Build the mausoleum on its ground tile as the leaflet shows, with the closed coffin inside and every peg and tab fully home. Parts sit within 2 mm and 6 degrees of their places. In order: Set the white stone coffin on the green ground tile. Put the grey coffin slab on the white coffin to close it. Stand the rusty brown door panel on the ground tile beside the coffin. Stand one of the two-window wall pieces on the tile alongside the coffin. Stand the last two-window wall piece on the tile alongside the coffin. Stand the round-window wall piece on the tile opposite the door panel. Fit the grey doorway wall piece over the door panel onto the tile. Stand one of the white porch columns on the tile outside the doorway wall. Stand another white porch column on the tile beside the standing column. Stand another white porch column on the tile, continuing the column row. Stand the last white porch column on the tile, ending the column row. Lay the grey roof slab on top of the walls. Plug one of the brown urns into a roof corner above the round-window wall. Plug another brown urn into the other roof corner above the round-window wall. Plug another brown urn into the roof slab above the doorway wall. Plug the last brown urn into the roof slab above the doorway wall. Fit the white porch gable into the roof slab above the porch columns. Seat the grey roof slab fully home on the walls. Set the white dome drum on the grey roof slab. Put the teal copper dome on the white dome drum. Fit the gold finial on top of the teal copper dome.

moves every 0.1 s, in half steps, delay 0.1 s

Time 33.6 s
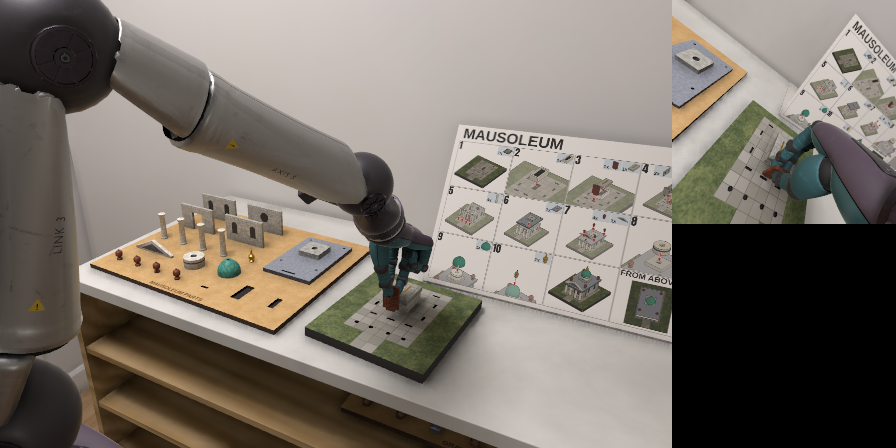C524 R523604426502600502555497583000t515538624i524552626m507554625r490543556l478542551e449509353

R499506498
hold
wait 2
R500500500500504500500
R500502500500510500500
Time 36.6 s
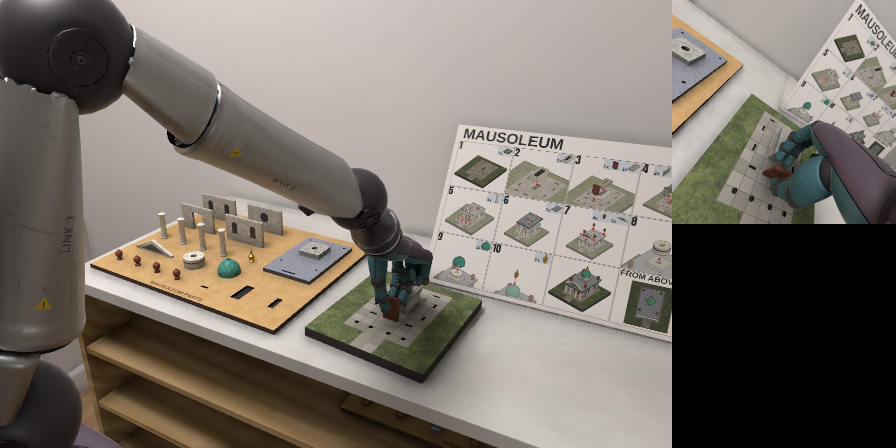C524 R524609427502600502561497579021t515529624i524565625m507564625r490541562l479539558e451510355

R499466498r500500502
R490450508r500500502
R477442523r500500502
R455446547500498500500
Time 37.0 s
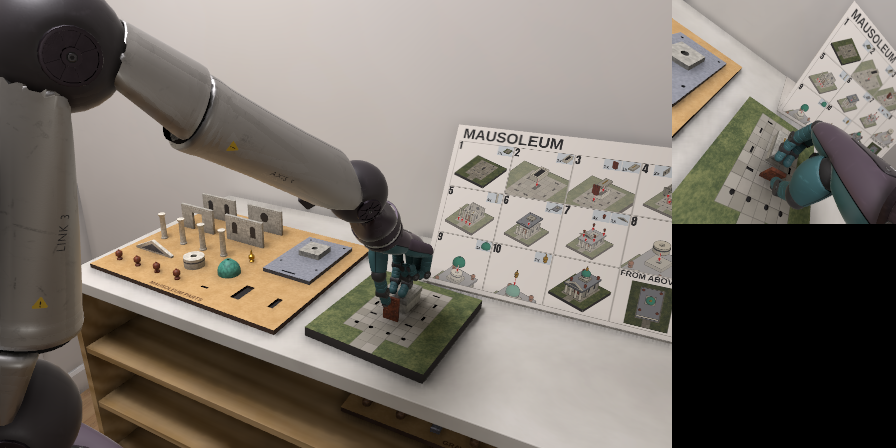C524 R524605427502600502561497579020t515529624i524564625m507564625r490541564l478539559e449509354

R430460572498496501500r500499501
R410474591499494503500
R400484604r500500501
R396490608501494502500
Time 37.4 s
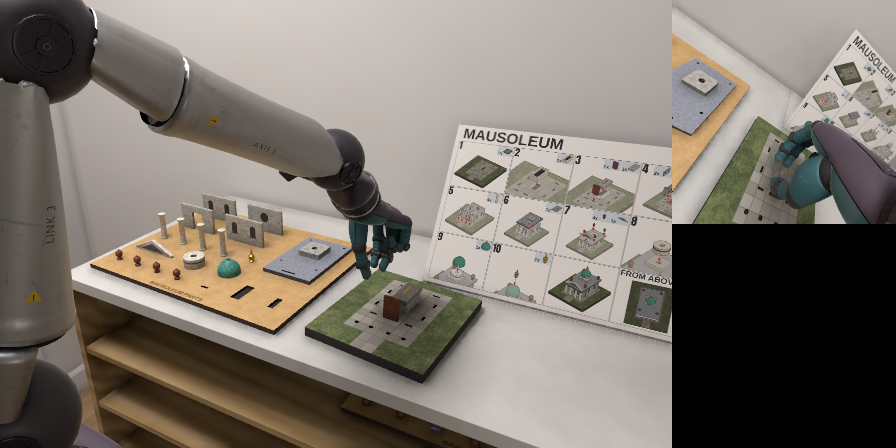C524 R515598436502600502559497580020t515529624i524564625m507564625r490540566l478539559e443508356

R394492611500494500500
R393492612500494500500
R393492612500494500500
R393492612498494501500
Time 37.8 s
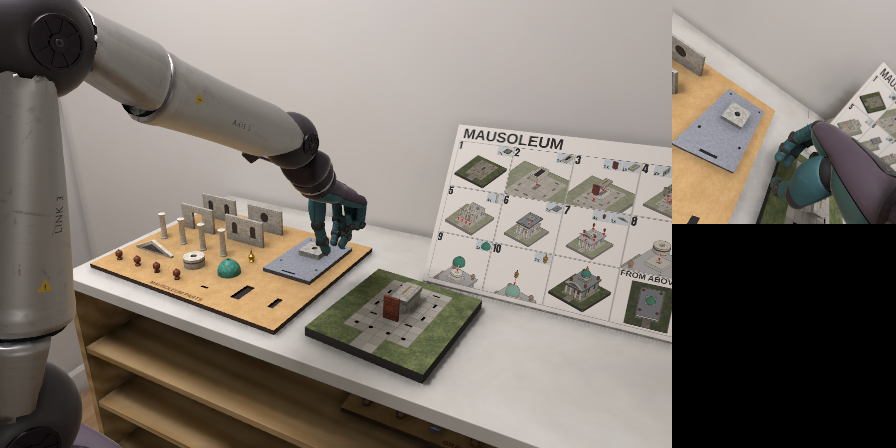C524 R498597454501600501557498582020t515529624i524564625m507564625r490540566l478539559e440509361

R393492612
R393492612499494503500
R393492612501494502500
R394492611501494502500
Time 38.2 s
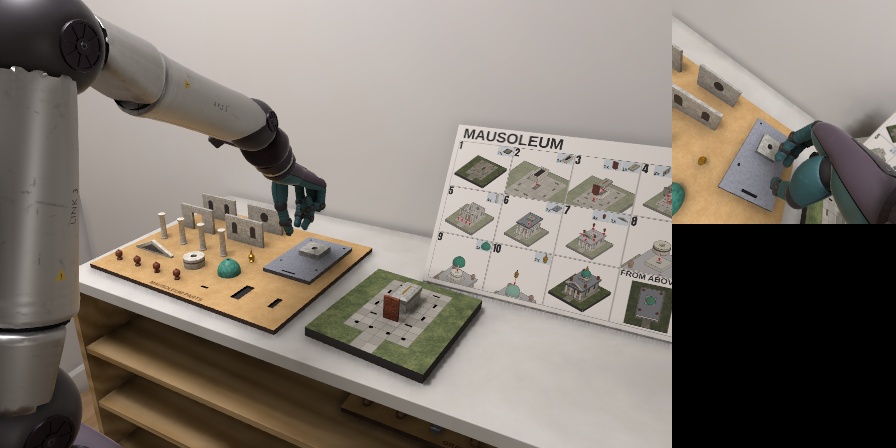C524 R481596471501600500554499584020t515529624i524564625m507564625r490540566l478539559e438510370

R394494611500494500500
R398498605500494500500
R406508597
R426520576501496502500
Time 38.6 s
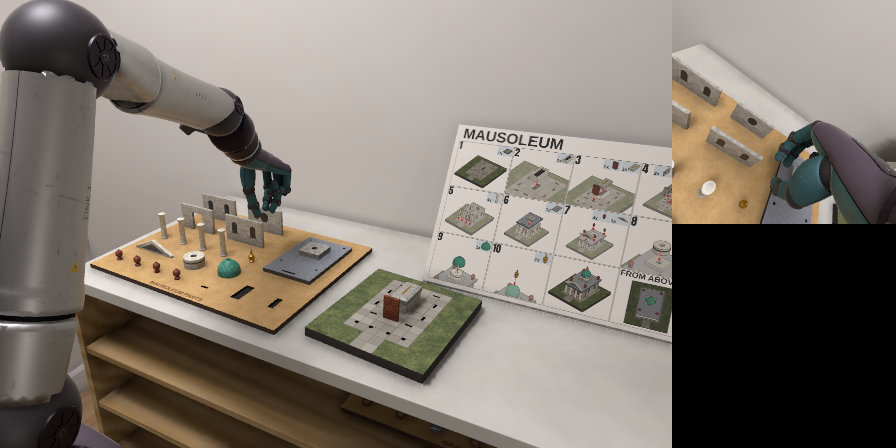C524 R464595489500600500552500586020t515529624i524564625m507564625r490540566l478539559e436514381

R452534550
R474534526
hold
hold
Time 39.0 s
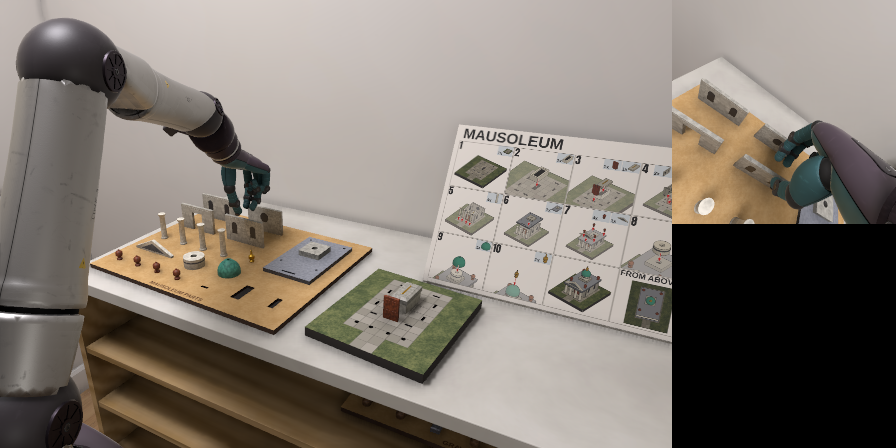C524 R454600499500600500550500587020t515529624i524564625m507564625r490540566l478539559e434519391

hold
hold
hold
R501514497
R502528495
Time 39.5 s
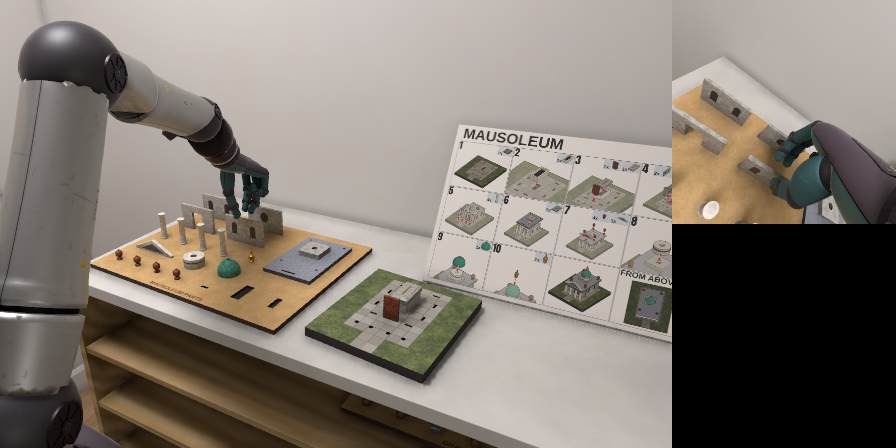C524 R454601500500600500550500587020t515529624i524564625m507564625r490540566l478539559e434519391

R502538495
R500538496
R500528496
hold
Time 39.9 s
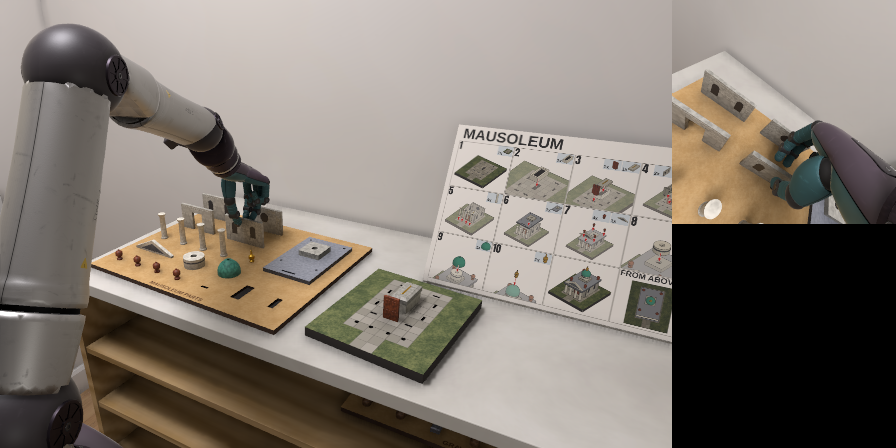C524 R454606499500600500550500587020t515529624i524564625m507564625r490540566l478539559e433520393

hold
R501500497
hold
hold
Rt500504500i500495500m500495500
